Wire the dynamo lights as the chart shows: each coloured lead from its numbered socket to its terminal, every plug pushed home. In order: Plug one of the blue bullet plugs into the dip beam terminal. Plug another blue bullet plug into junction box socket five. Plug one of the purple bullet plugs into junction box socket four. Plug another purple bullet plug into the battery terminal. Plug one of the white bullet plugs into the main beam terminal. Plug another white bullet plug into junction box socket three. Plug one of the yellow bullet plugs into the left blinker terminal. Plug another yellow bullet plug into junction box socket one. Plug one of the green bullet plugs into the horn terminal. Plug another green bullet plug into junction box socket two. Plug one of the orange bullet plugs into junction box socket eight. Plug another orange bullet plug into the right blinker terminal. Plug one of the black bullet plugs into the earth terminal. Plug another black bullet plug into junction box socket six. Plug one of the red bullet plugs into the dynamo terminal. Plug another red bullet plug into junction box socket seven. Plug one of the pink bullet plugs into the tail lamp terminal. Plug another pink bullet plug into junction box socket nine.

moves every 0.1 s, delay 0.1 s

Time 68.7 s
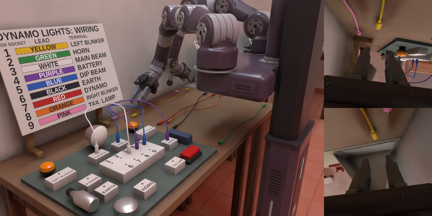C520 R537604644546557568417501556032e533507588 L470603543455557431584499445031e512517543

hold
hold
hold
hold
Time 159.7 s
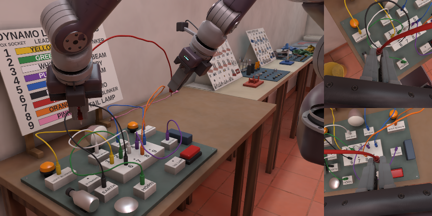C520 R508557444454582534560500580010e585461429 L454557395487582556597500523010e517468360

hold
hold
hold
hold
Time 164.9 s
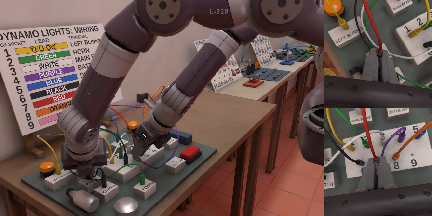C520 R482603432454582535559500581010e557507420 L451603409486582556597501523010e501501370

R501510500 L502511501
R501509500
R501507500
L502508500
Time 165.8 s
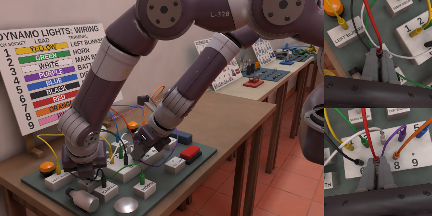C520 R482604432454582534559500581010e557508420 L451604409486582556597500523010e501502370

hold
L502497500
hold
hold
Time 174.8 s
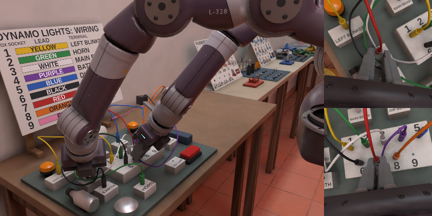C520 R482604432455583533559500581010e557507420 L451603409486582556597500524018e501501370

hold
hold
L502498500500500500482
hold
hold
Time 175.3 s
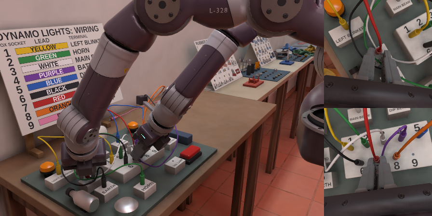C520 R482604432455583533559500581010e557507420 L451602409487582556597500524010e502501370

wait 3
L501500500
L501503500
L501506500
L501508500
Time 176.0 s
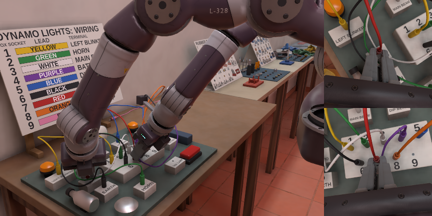C520 R482604432454583533559500581010e557507420 L451603409486581556597500524010e501501370

L502508500
L502507500498500500500
hold
hold
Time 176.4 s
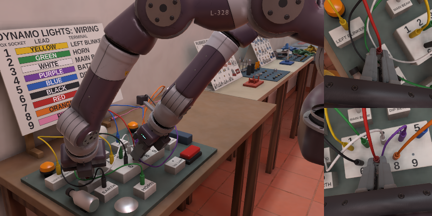C520 R482604432454583533559500581010e557507420 L451603409486581557597500524010e501502369

L503502500
L503497500
L503496501
hold
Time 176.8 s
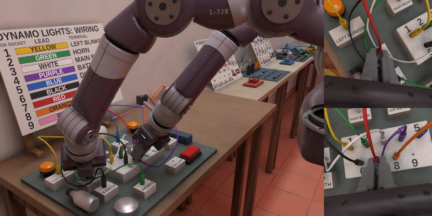C520 R482604432455583534559500581010e557507420 L451603409486582555597500524010e502500370

hold
L502496501
L502490501
L502483501
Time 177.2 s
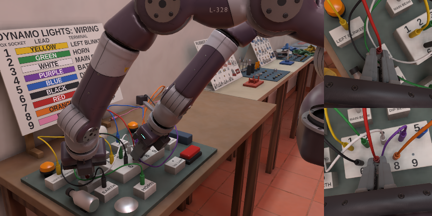C520 R482604432455583534559500581010e557507420 L451602409486583555597500524010e502499370

L502478500
L502480499
L502488495
L503497490
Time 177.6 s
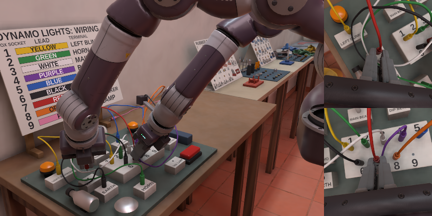C520 R482604432455583533559500581010e557507420 L451594409486582555597500524010e504494369

L504501488
L504502489
L503506493
L502509498
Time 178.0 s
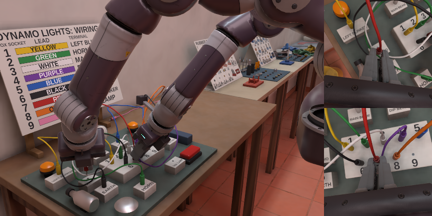C520 R482604432455583534559500581010e557507420 L452595404486582556597500524010e503494366

L502506500
hold
hold
hold
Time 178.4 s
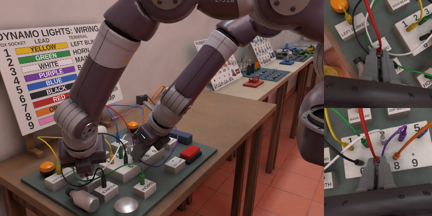C520 R482604432455583533559500581010e557507420 L452598404487582555597500524010e503496367

hold
hold
hold
hold
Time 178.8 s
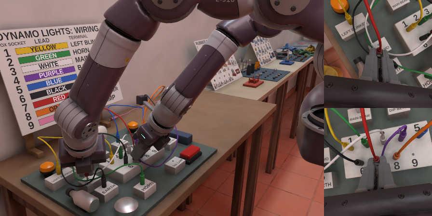C520 R482604432455583533559500581010e557507420 L452598404487582555597500524010e503496367

hold
hold
L502494500
L501490501
L497492505
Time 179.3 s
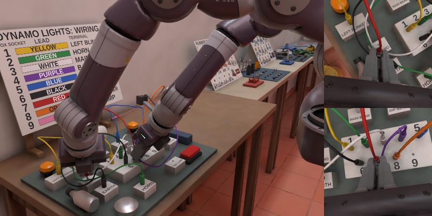C520 R482604432455583533559500581010e557507420 L452596404486582555597500524010e503494367

L494498509
L496508507
L499513502
L499510495
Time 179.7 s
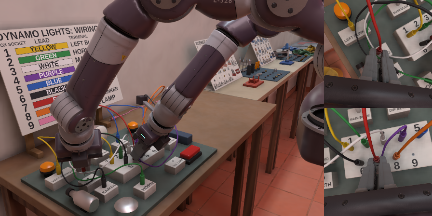C520 R482604432455583533559500581010e557507420 L450599406487582555597500524010e502498368

L497502491
L496498489
L497499491
L502499501
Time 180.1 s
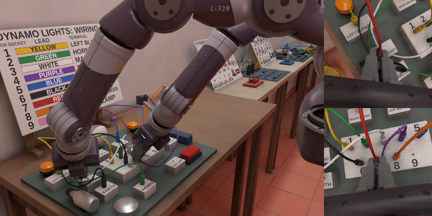C520 R482604432455583534559500581010e557507420 L448600403486582555597500524010e501500365

L508497511
L511496516
L510497515
L507498509
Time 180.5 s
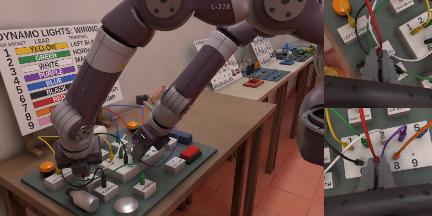C520 R482604432455583533559500581010e557507420 L451599408486582555597500524010e502498369

L503498503
hold
hold
hold
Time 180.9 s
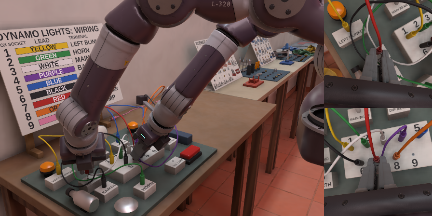C520 R482604432455583534559500581010e557507420 L451599409487582555597500524010e502498370

L502499500501500500500
L502499500502500501500
L501498500502500501500
L501498501502500501500
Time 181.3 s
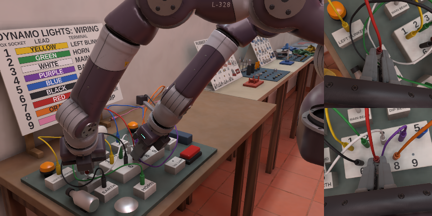C520 R482604432455583533559500581010e557507420 L451599409486581557597500524010e502498369

hold
L502500500
L502502500
L502504500
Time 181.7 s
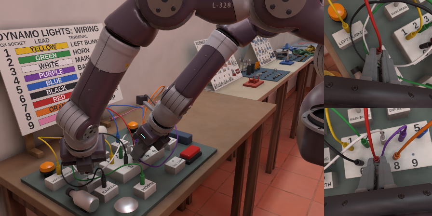C520 R482604432455583533559500581010e557507420 L451599409486580558597500524010e502499369

L502505500
L502505500
hold
hold
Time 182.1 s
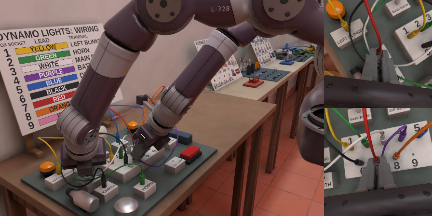C520 R482604432455583533559500581010e557507420 L451601409486580558597500524010e502501369

hold
L502503500
L502507500
L502508500
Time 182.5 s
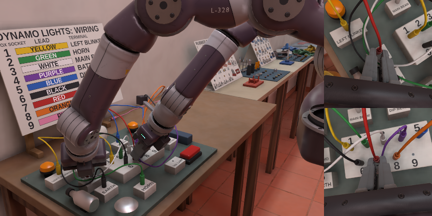C520 R482604432455583533559500581010e557507420 L451602409486580558597500524010e501502369

L502510500
hold
hold
hold
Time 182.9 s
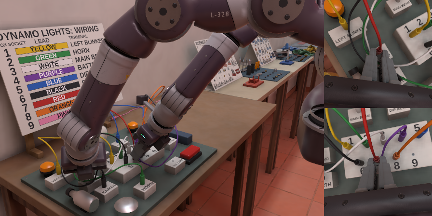C520 R482604432454583533559500581010e557507420 L451604409485579559597500523010e501503368

L502501500
L502497500
L502496500
hold
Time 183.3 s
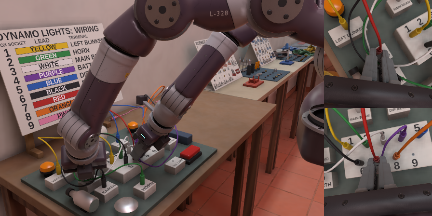C520 R482604432455583533559500581010e557507420 L451604409486580558597500524010e501502369

hold
hold
hold
hold
R501498500500500501515 L502496500501500500514
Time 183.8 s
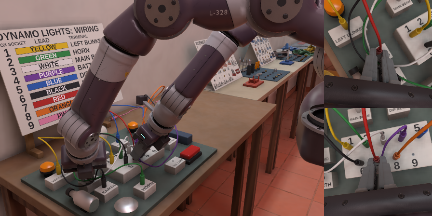C520 R482604432455583534559500581010e557507420 L451604409486581557597500524010e501502369

R501498500500500501512 L502496500501500500512
hold
hold
R503498500 L501498499
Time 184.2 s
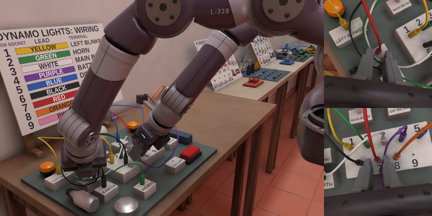C520 R482603431454582534559500581022e557507420 L451603409486580558597500524022e501502369

R507490497 L503490494
R512480493 L505480487
R518469489 L507469481
R521461486 L508461477
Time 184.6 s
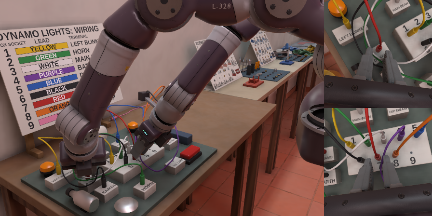C520 R485598429454582533559500581022e561498419 L452597405486580558597500524022e503494365

R522458486 L508458476
R520458488 L508458476
R518458489 L510458477
R516459490 L514459477
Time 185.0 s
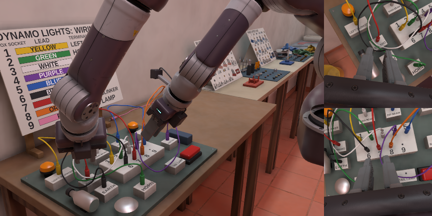C520 R493580423453582533559501581022e569481416 L455579394485580558597501524022e510479359

R512465493 L521464477
R508471497 L526469476
R504478499 L525477480
R502485500 L520484486
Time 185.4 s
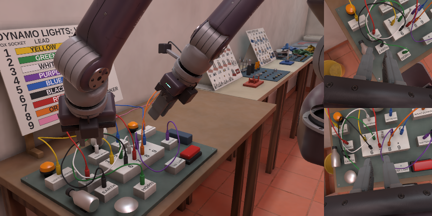C520 R497565421454582534559500581022e575472416 L465564383485580558597501524022e520467353

R501492500 L511492493
L504497498
hold
hold
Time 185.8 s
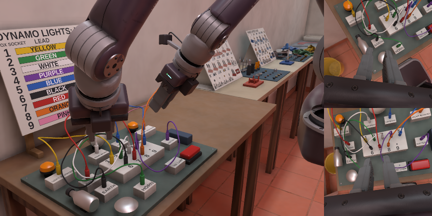C520 R497563421454582534559500581022e575472416 L468562381486580558597500524022e522465352

hold
B504497500
B510492500
B517486500
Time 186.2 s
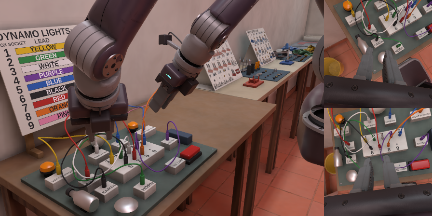C520 R497563421454582534559500581022e575471419 L467562382486580558597500524022e522465355

B524480500
B531474501
B536469501
B541466500
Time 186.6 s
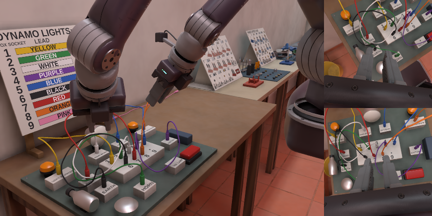C520 R492563439454582534559500581022e571471435 L463562400486580558597500524022e518465371

B545463500
B549459501
B551457501
B552456501
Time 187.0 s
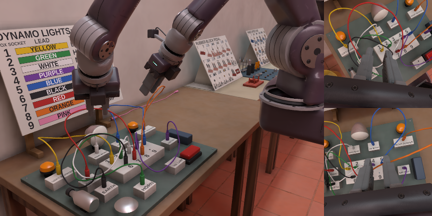C520 R487563462454582534559500581022e565471462 L458562422486580558597500524022e512465397

B553456501
B552457501
B550459500
B548460500
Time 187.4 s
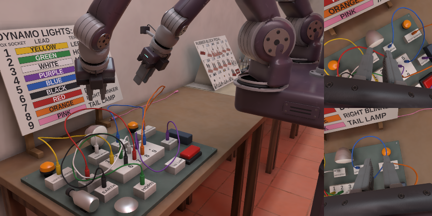C520 R480563491454582533559500581022e557472490 L451562451485580558597500524022e505465426

B543464501
L503498499 B540467501
B534472500
B528476500
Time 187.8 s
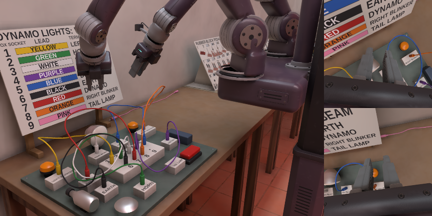C520 R474563514454582533559500581022e552471512 L445562475485580558597500524022e500465448

B521482500
B514488500
B508494500
hold
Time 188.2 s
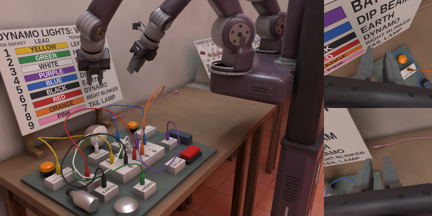C520 R472563525454582533559500581022e550471521 L443562485485580558597500524022e498465456

hold
hold
hold
hold
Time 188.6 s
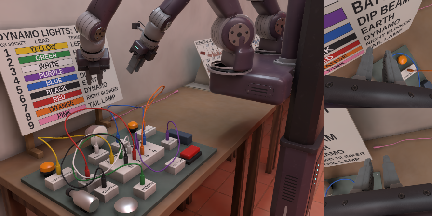C520 R472563524454582533559500581022e550471521 L443562485485580558597500524022e498465457

hold
hold
hold
R509499515501502498510 L510500508500502499509
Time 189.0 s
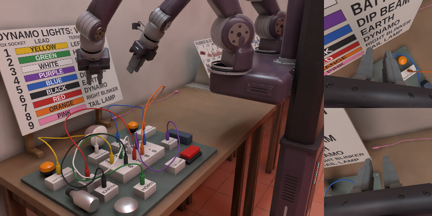C520 R472563525454582533559500581022e550471521 L443562485485580558597500524022e498465457

R517500532503503496500 L518501518499504499500
R522501543505503493500 L523501525497506501500
R526501549507501491500 L527503528496508503500
R526502551509497488500 L527505527494509507500
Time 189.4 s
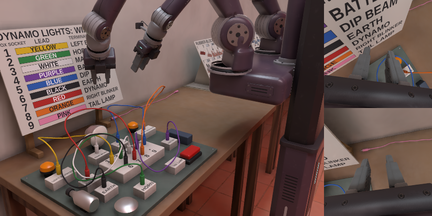C520 R479563539462584539561491579032e552468528 L450563493489582556598501518031e501462462

R526503550511494485500 L525507525491510510500
R527503550513490482500 L524509524488512513500
R527504551514488480500 L523509524486514515500
R526506550513487479500 L522510523484515516500
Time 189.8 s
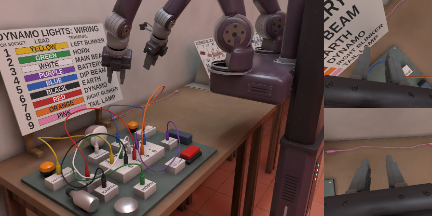C520 R490565561476584549546465582032e551467536 L460568505483587546598519500031e510460472

R526507549512486479500 L520511522483516516500
R525507546511486479500 L518512520483517514500
R524508545510487478500 L517513519482518514500
R522508542508488478500 L514513518482517513500
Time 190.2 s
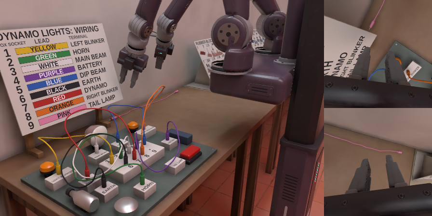C520 R500569582491580559513442580032e549470544 L468573514471592528587537469031e518462482

R521509541507487477500 L511513517481517512500
R520510539505487478500 L509513516480516511500
R520512539505487478500 L507514515479515511500
R519512538504487478500 L505514514478514511500
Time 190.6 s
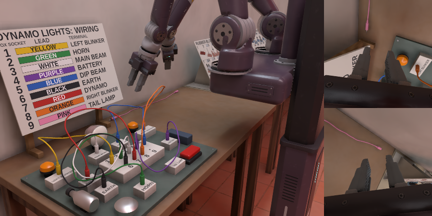C520 R509573599506575565477437574032e546475553 L473580521459591509568537437031e518465498

R518512535503487477500 L503514513477513511500
R518514533502486476500 L500515512477511511500
R517516532502486476500 L497515511477509511500
R514517530501485475500 L494514509477506511500
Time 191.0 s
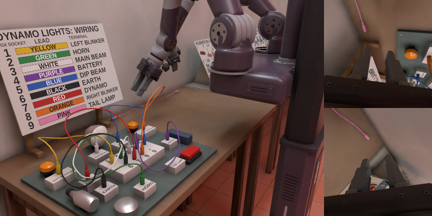C520 R517579615517569570443449565032e543483562 L473586527445582487550520416031e519476516

R513517527500485475500 L491514508478503510500
R512519524499485476500 L488515506479499509500
R510522521499485476500 L484516505482495508500
R507528518499486478500 L475519504488491507500
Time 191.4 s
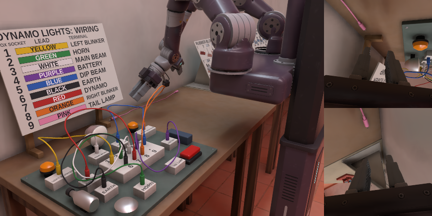C520 R522588626526562574416477549032e540494569 L468593531434565463547498412031e519495529

R505533514498488481500 L467523503494488507500
R502532506499492487500 L465521500501489506500
R499525499500496494500 L469515499506492505500
R499514496 L481507498
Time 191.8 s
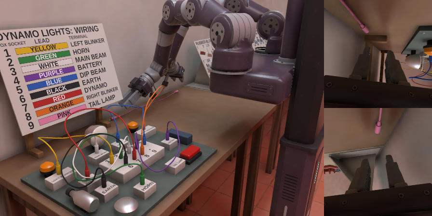C520 R524603631530557576407500537032e537509571 L454603532437557448562497422031e511512530

L493501499503499502500
hold
hold
hold
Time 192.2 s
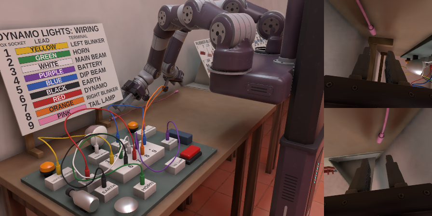C520 R524604631530557576407500536032e536510571 L452603532436557448563500422031e510513530

hold
R499499499 L499500499
R499499498 L498500498
hold
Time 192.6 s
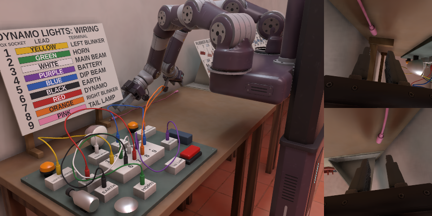C520 R523604631530557576407500536032e536510571 L451604532436557448563500422031e509514530

hold
hold
R500502501 L499502502
R499505502 L497505504
